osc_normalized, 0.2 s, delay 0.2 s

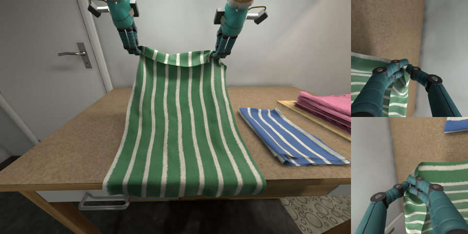R 670 -152 1043, 66 -2 -75, -75 0 -66, 0, tips 0 -9 145, 12 3 146, -12 5 146. L 685 141 1060, 66 0 -75, 75 -1 66, 0, tips 0 -1 144, 12 -10 148, -12 -17 145. Base. Head 0 32. Camera 198 0 1066, 85 0 -52, 0 -100 0

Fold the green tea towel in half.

[0.076, 0.000, 0.002, 0.000, -0.046, 0.000, 1.00, 0.000, 0.000, 0.000, 0.000, 0.000, 0.000, 0.000, 0.000, 0.000, 0.075, 0.003, 0.004, -0.013, -0.044, 0.000, 1.00, 0.000, 0.000, 0.000, 0.000, 0.000, 0.000, 0.000, 0.000, 0.000, 0.000, 0.000, 0.000, 0.000, 0.000]
